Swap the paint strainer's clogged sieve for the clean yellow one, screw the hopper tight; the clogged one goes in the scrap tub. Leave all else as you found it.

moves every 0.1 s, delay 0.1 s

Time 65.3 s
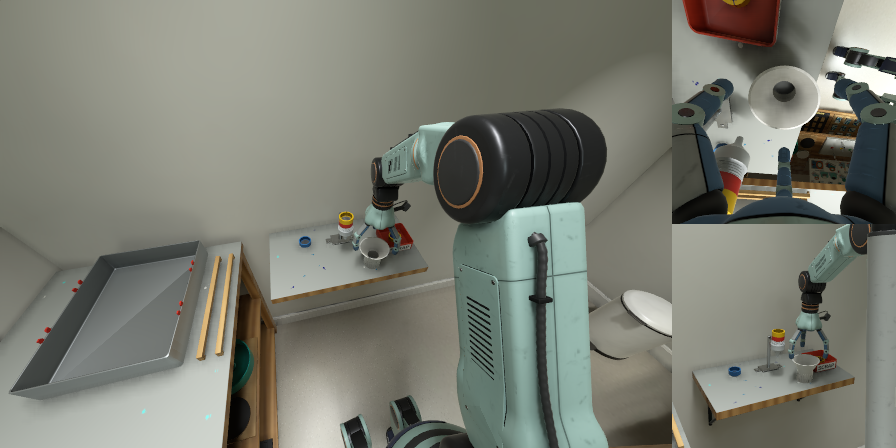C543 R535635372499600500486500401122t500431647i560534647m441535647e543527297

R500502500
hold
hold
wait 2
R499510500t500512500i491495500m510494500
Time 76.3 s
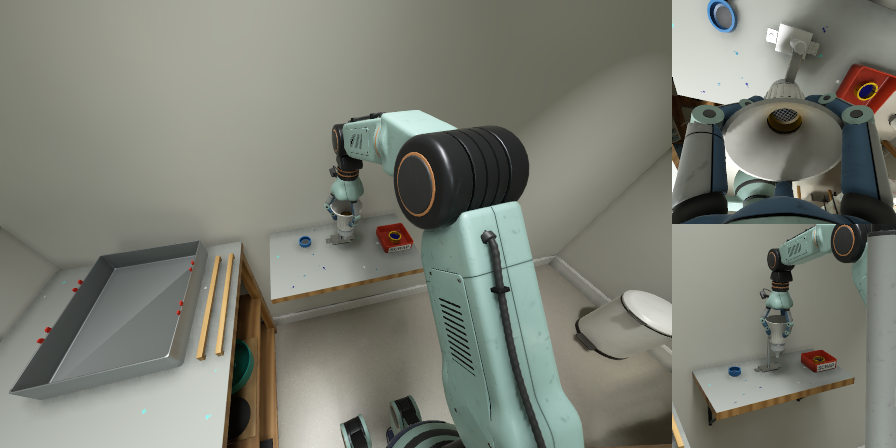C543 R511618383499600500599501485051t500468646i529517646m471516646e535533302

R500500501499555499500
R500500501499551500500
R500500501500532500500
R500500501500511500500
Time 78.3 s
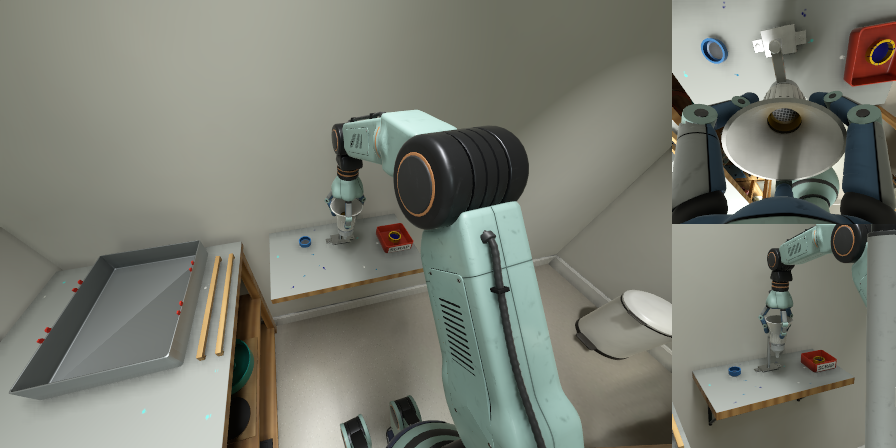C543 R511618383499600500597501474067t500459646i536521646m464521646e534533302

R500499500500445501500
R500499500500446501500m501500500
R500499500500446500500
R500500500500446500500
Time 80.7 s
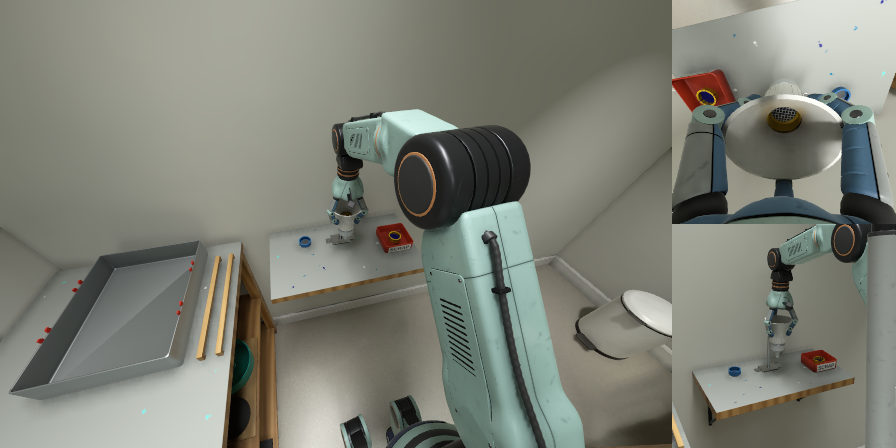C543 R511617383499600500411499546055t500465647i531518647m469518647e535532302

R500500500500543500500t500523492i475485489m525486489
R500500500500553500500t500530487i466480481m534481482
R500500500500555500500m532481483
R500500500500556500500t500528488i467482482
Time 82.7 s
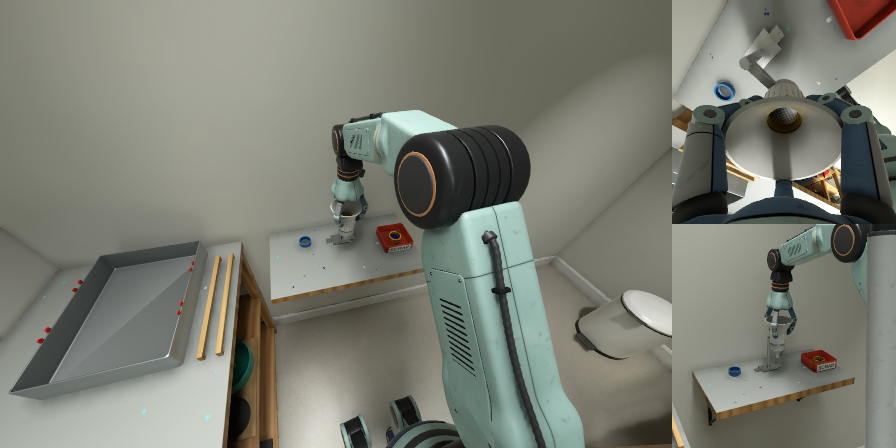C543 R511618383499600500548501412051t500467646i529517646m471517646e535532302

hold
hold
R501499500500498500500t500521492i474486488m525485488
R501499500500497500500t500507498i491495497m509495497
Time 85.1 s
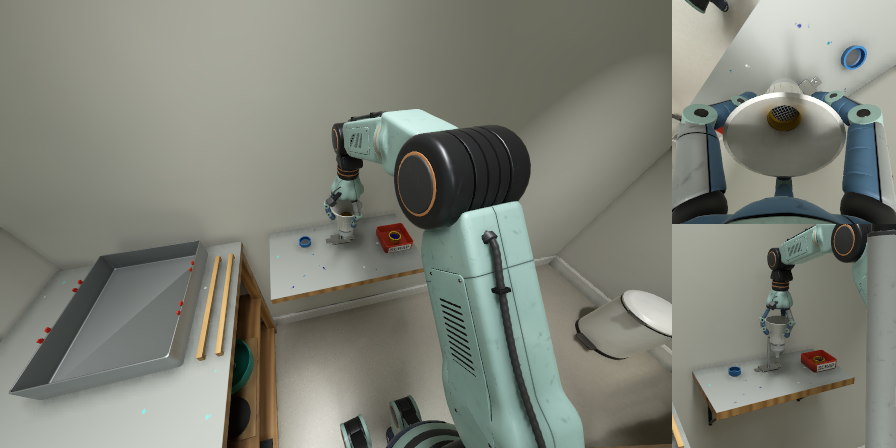C543 R511617383499600500436499577067t500459646i536521646m464521646e535532302

R500500500500469501500
R500500500500489500500
hold
R500500500
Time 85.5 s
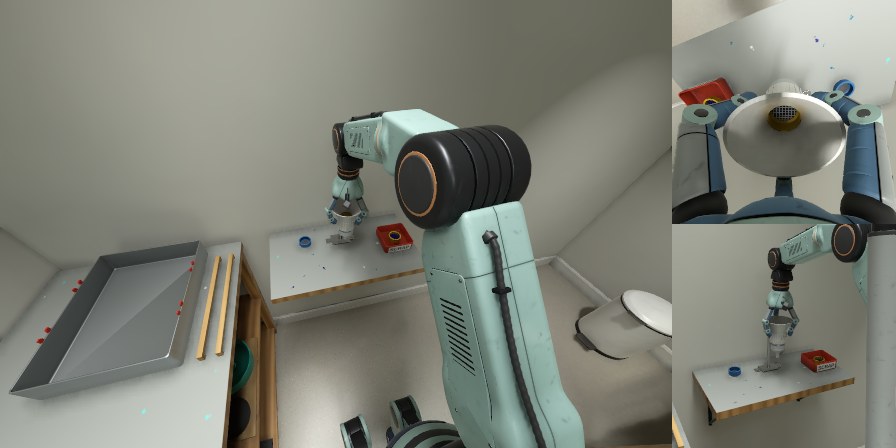C543 R511617383499600500417499556067t500459646i536521646m464521646e535532302

Rt500505500i496498500m504498500
R500501500500501500500
R500502500500502500500t500505500i496498500m504498500
R500502500t500505500i496498500m504498500
Rt500505500i496498500m504498500
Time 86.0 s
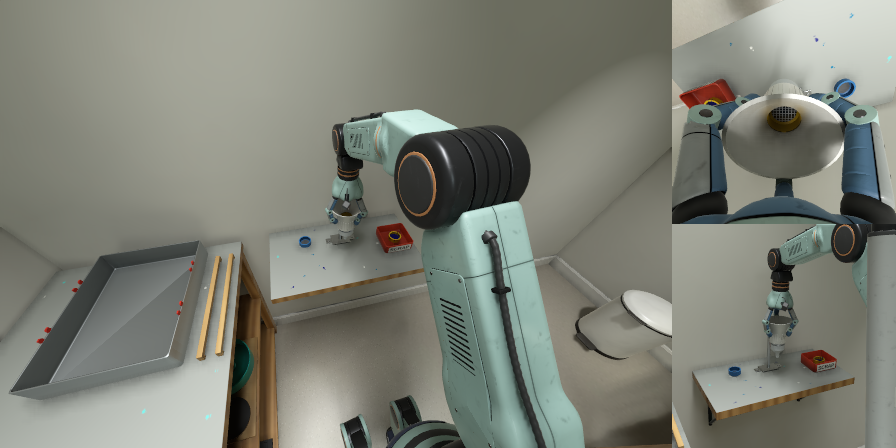C543 R511618383499600500418499558057t500464647i532519646m468518646e535533302

Rt500502500i496498500m504498500
R500500500500504500500t500505499i495497499m505497499
R500500500500520500500t500515495i482489493m518489493
R500501500500538500500t500525490i470483485m530482485
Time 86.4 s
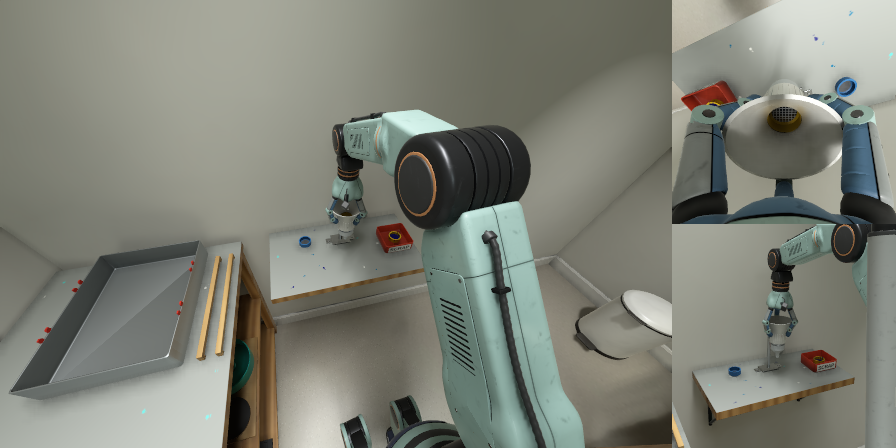C543 R511618383499600500422499563054t500466647i531518646m470518647e535532302

R500500500500547499500t500527488i467481482m533481482
R500500500500548499500i468482483m532481483
R500500500500548500500t500526489
R500500500500548500500
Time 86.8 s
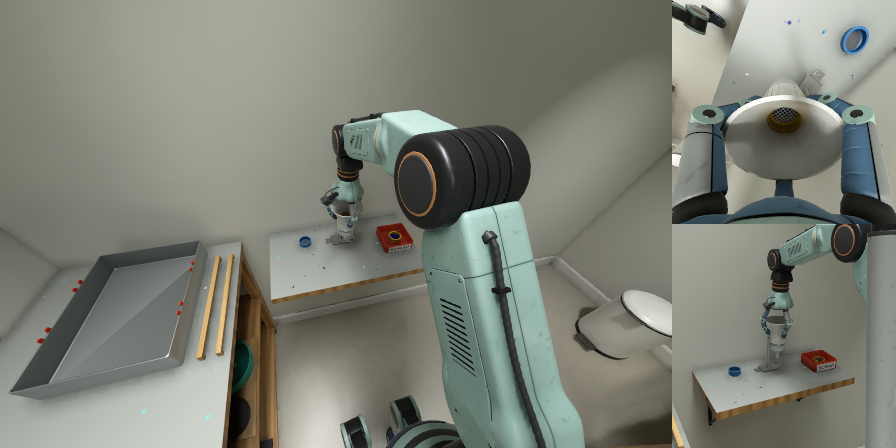C543 R511618383499600501489499599051t500467646i530517646m471517646e535532302

R500500501499547500500
R500500501499547500500
R500500500500548499500
R500500500500548499500
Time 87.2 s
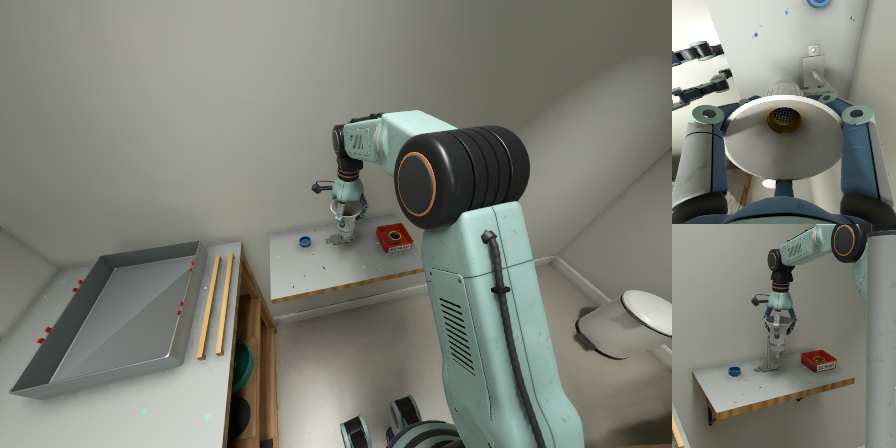C543 R511618383499600500549500587051t500467646i529517645m471517646e535533302

R501500501500549500500
R501500501500548500500
R501500500499548500500
R501500500499546500500
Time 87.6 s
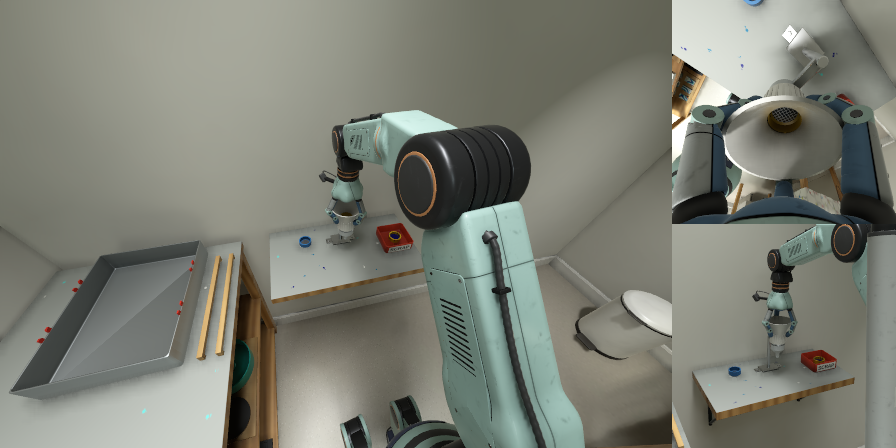C543 R511618383499600500597501523051t500467646i530517645m471517646e535532302

R501500500500541500500
R501500500500535500500
R501500500499528500500
R501500500499521500500
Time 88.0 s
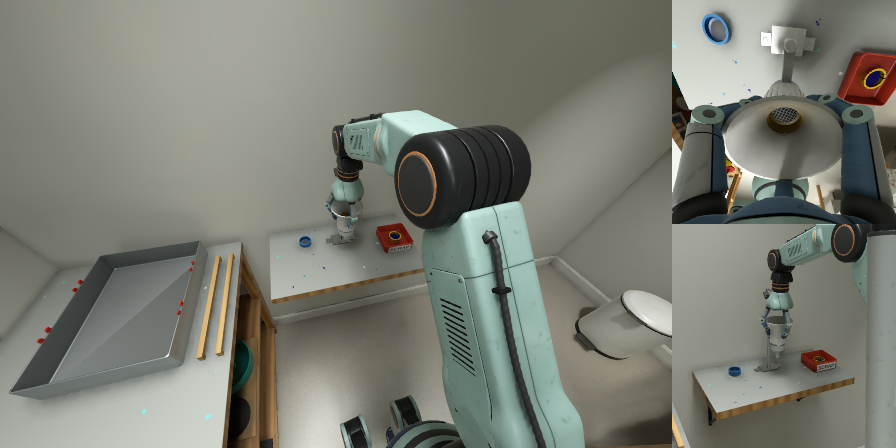C543 R511618383499600500597501475051t500467646i530517645m471517646e535532302

R501500500500516500500
R501500500500513500500i467484484m531481483
R501500500500511500500
R501500500499510500500
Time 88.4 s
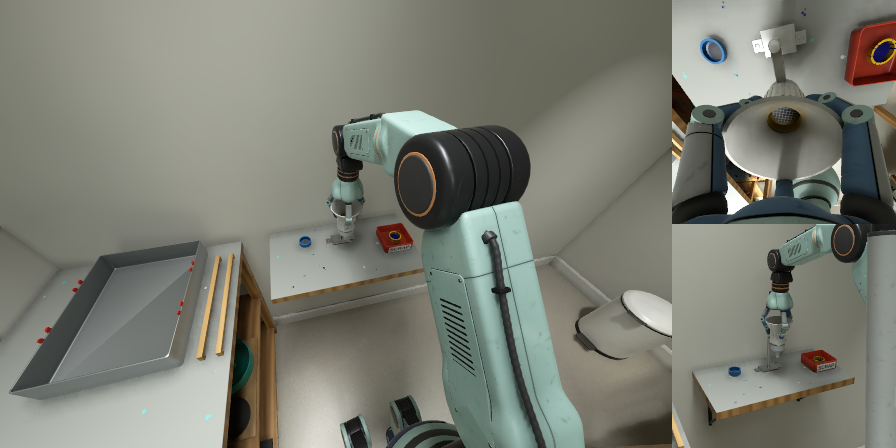C543 R511618383499600500588501453051t500467646i530516646m472517646e535532302

R501500500499509500500
R501500500500509500500
R501500500500507500500
R501500500500505500500
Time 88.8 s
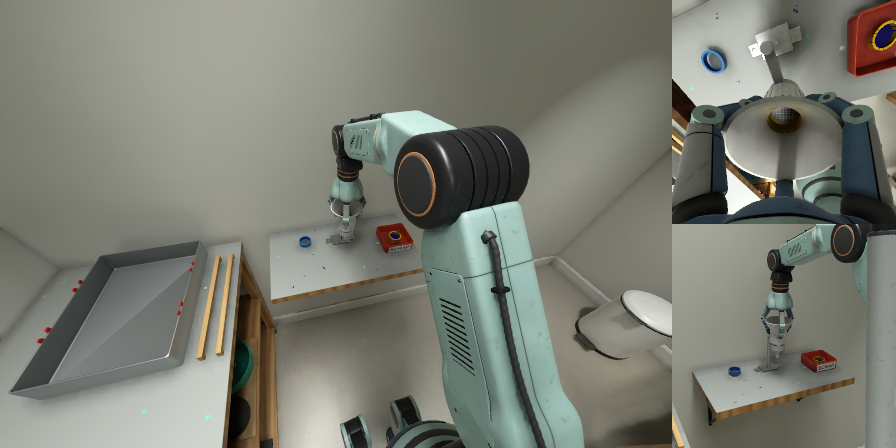C543 R511618383499600500582501442051t500467646i530516646m472518646e535533302

R501500500500504500500
R501500500500504500500i466485483m530479483
R501500500500504500500
R501500500500504500500
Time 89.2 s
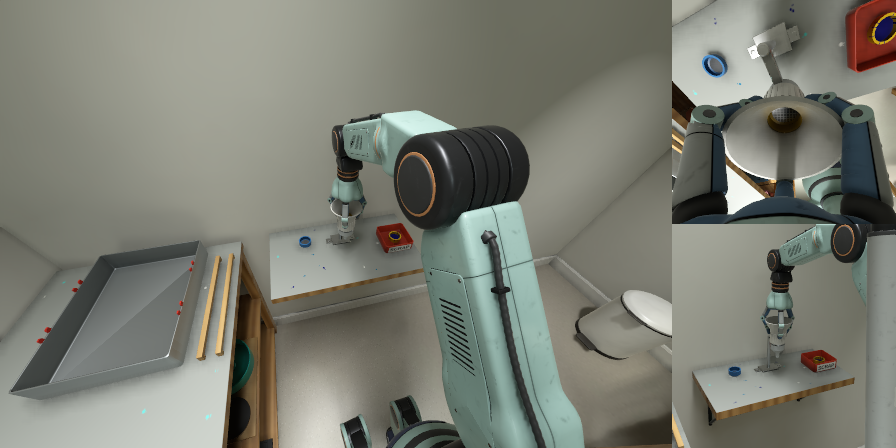C543 R511618383499600500579501438051t500467646i530516645m472518646e535533302

R501500500500504500500
R501500500500504500500
R501499500500504500500i466486484
R501499500500504500500
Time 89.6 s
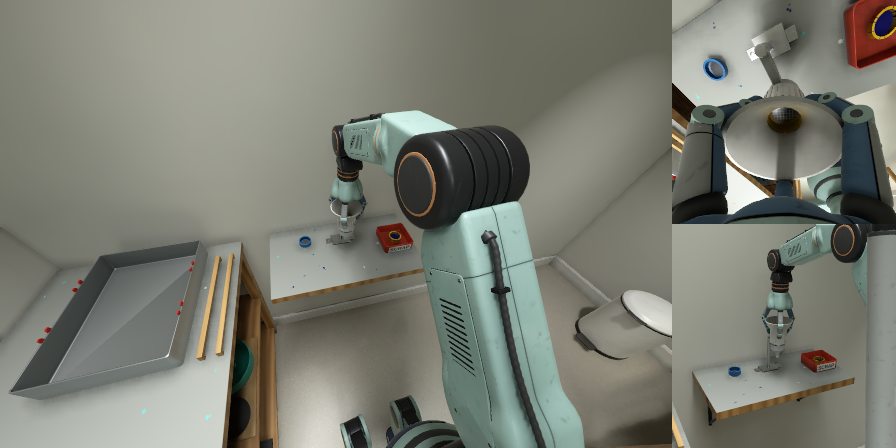C543 R511618383499600500576501435051t500467646i530516645m472518646e535533302

R501500500500504500500
R501500500500504500500
R501500500500506500500
R501500500500509500500i465487484m529478483
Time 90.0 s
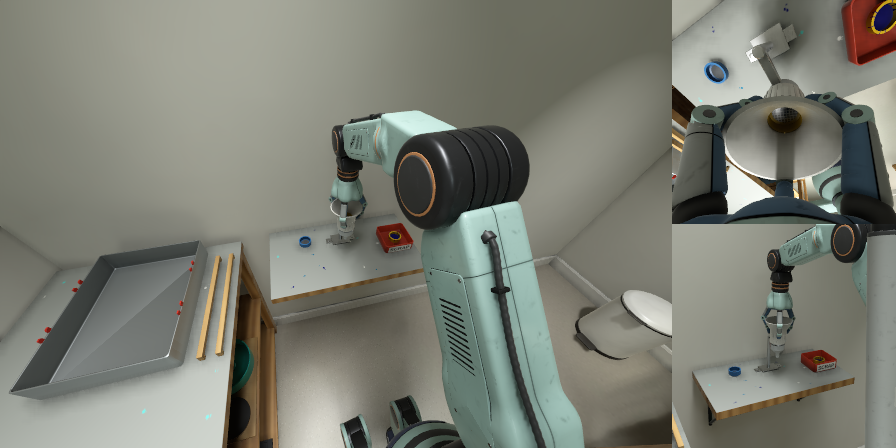C543 R511618383499600500572501430051t500468646i530516646m472518646e535533302

R500500500500499500500
R500500500500496500500
hold
hold
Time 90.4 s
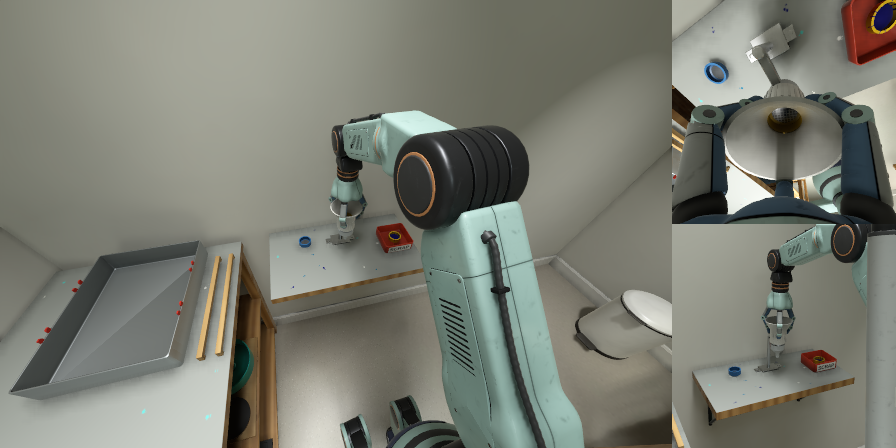C543 R511618383499600500573501431051t500468646i530516646m472518646e535533302

Ri465488483m529477482
Rt500522491i469488486m526481486
R500500500500500500500t500509497i486495496m511491496
R500500500500498500500t500499500i501500500m499500500
R500499500500497500500t500497500i502501500m498501500
R500499500500498500500t500496500i504502500m497502500
R500498500500498500500t500486500i512508500m488507500
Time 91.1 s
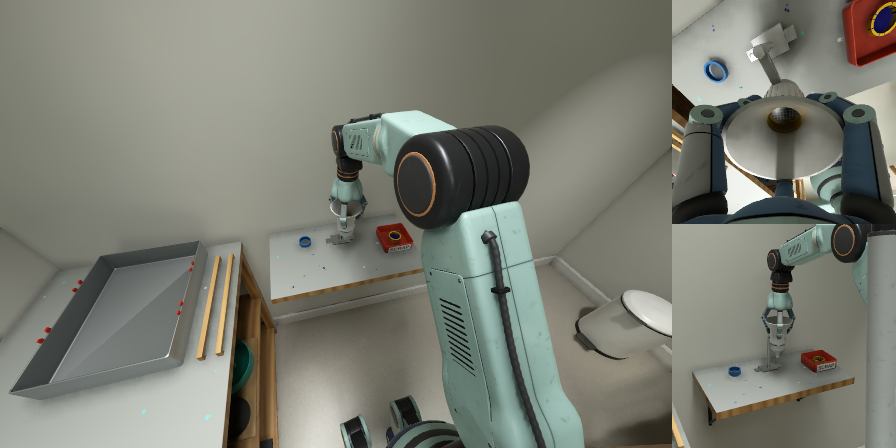C543 R511618383499600501574501433055t500465646i532517646m470519646e535533302

R500496500t500474501i523514501m476513500
R500495500t500468500i526516500m472515500
R500494500t500477500i519512500
R500492500
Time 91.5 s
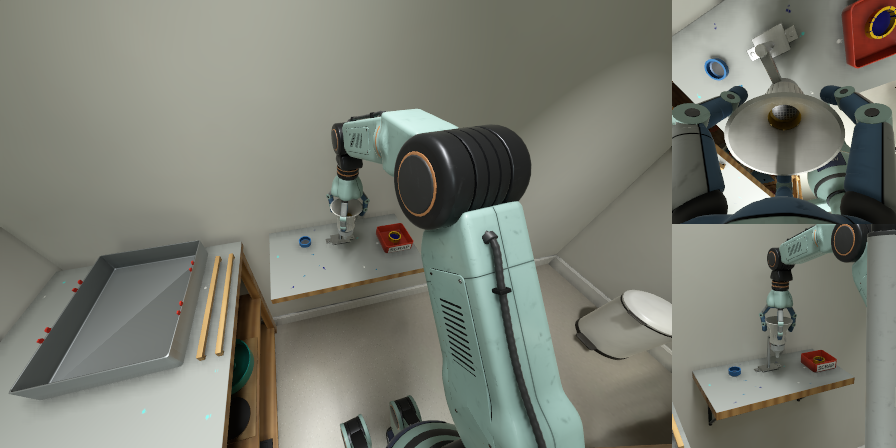C543 R511616383499600501576501435111t500436647i555531647m445532647e535532301

R500491500
R500491500
R500490500
R500489500
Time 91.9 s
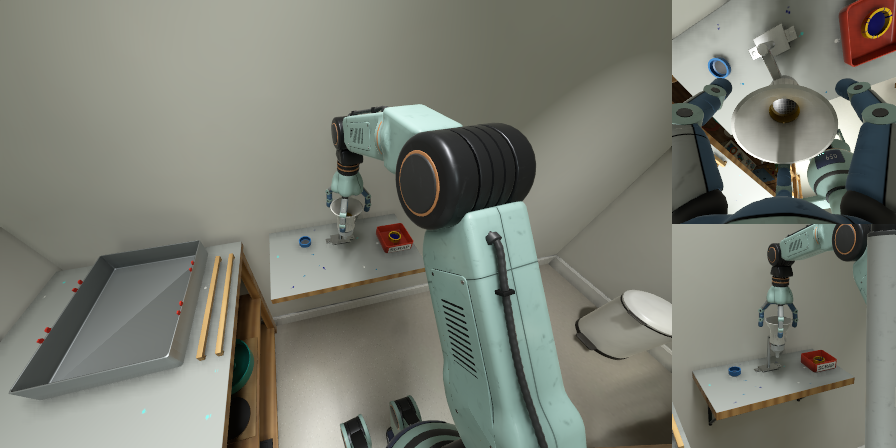C543 R511613383499600501576501435125t500429647i561535647m439535646e535532301

R500488500
R500487500
R500486500
R500485500
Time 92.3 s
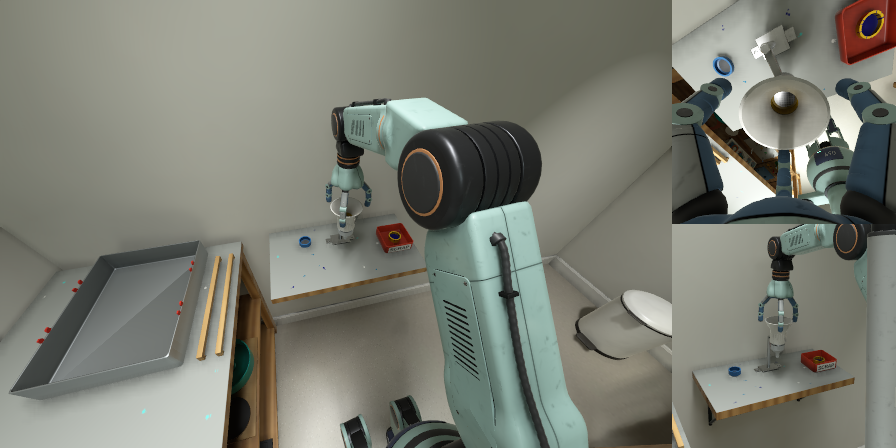C543 R511608383499600501576501435125t500429647i561535647m439535646e535531300

R500483500
R501479497502500501500
R503475492504499501500
R505474484509497502500
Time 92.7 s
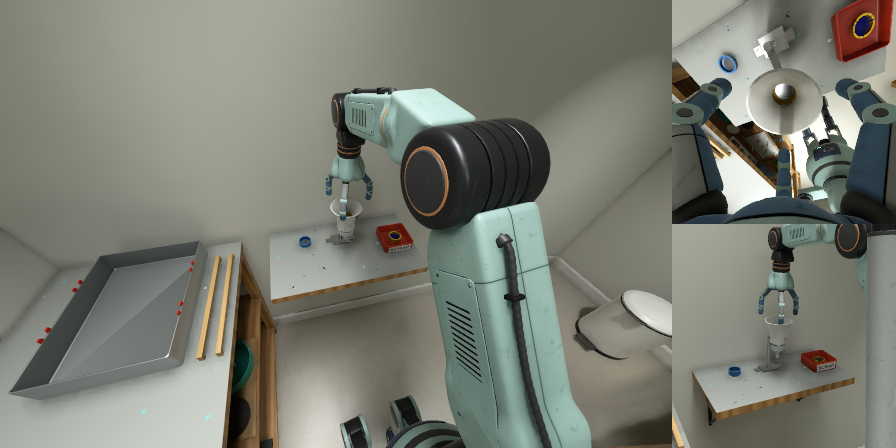C543 R511598382498600503576503435125t500429647i561535647m439535646e537527295

R506479478515496504500
R507483475518495504500
R507487475518495504500
R507490476518495504500
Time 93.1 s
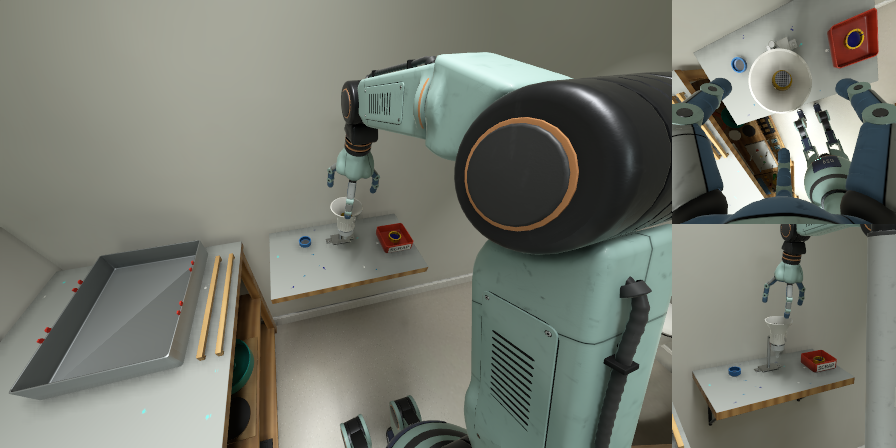C543 R513590375494597522579518441125t500429647i561535647m439535646e541516279

R507492476518496503500
R507493476517496503500
R507494476517495503500
R508493474518496502500
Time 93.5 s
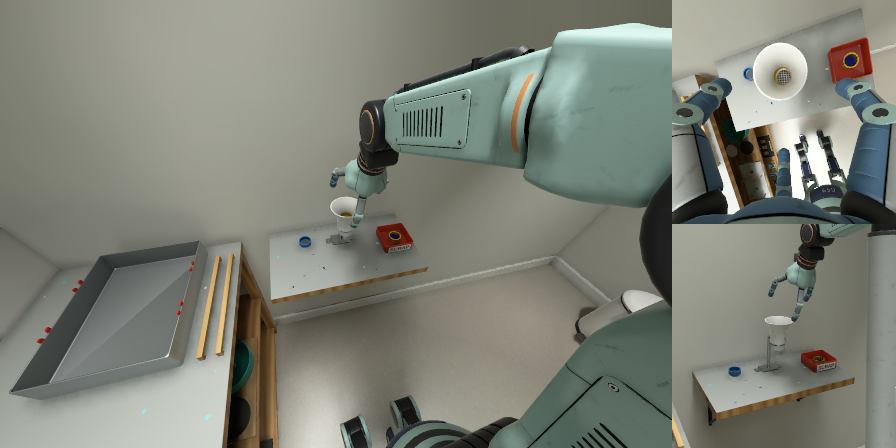C543 R516586363486586549581539456125t500429647i561535647m439535646e550508249

R508492473517496502500
R506493476513497502500
R505494482509498501500
R503497491
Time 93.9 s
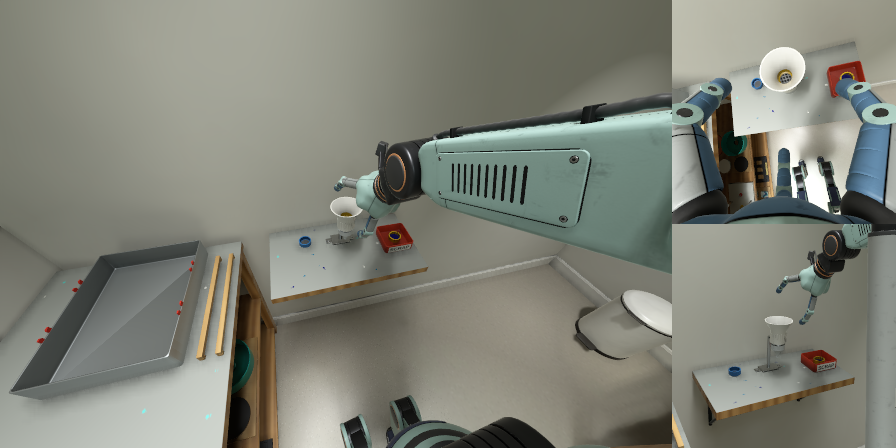C543 R519582353481572567582549470125t500429647i561535647m439535646e555508232

R501499497501500500500
hold
hold
hold
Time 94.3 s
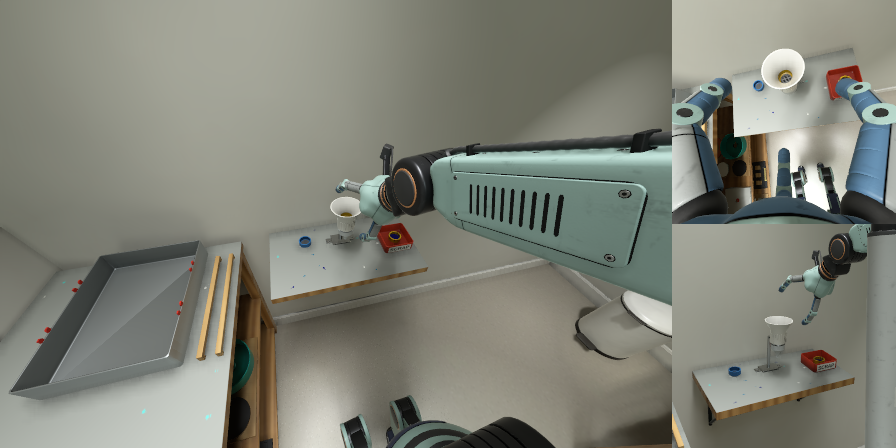C543 R520581351480570569582550472125t500429647i561535647m439535646e556508230

hold
hold
hold
hold
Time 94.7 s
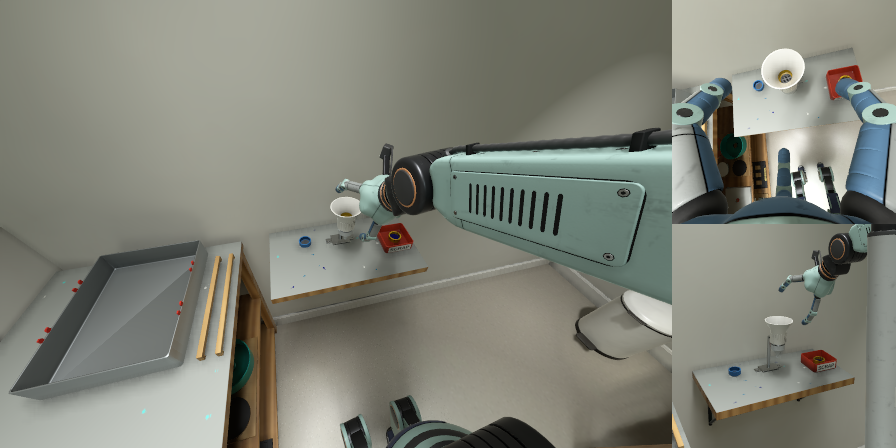C543 R520581352481570569582550472125t500429647i561535647m439535646e556508230

hold
hold
hold
hold
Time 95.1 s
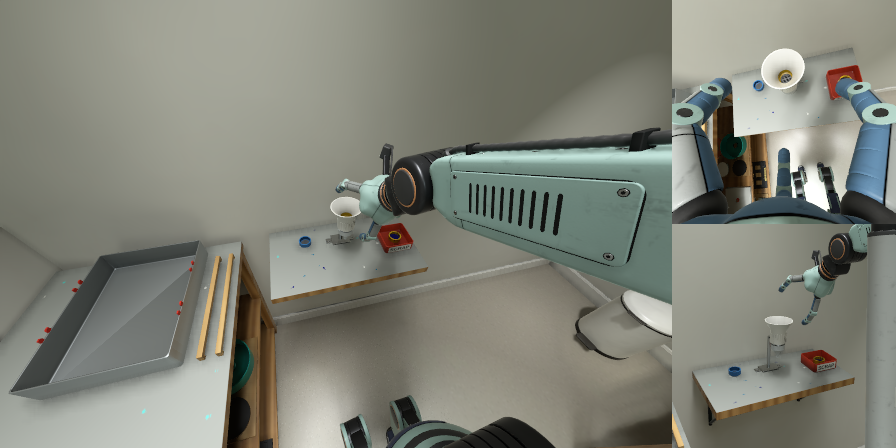C543 R520581352481570569582550472125t500429647i561535647m439535646e556508230

done
